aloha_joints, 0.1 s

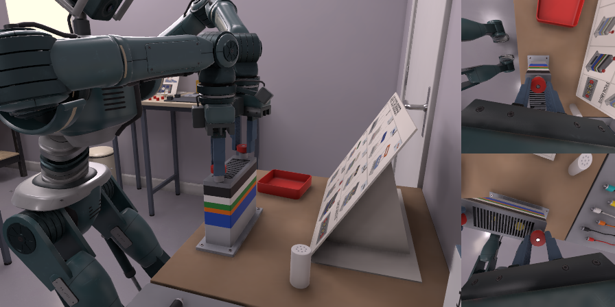R joints 106 51 -96 112 -78 93 40, 414 -210 171, -1 0 -100, 35 -94 0, 27. L joints 126 -5 -124 80 -44 67 133, 437 -65 171, 0 0 -100, 93 -36 0, 28. Torso joints 353. Base. Camera 573 -823 393, -20 93 -30, 98 21 -1
[2.206, -0.095, -2.161, 1.401, -0.760, 1.176, 2.328, 0.25, 1.843, 0.898, -1.671, 1.956, -1.366, 1.620, 0.696, 0.25, 0.353, 0.000, 0.000, 0.000]

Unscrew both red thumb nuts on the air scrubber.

[2.158, -0.067, -2.091, 1.401, -0.847, 1.223, 1.975, 0.38, 1.847, 0.901, -1.677, 1.955, -1.366, 1.606, 1.079, 0.38, 0.353, 0.000, 0.000, 0.000]
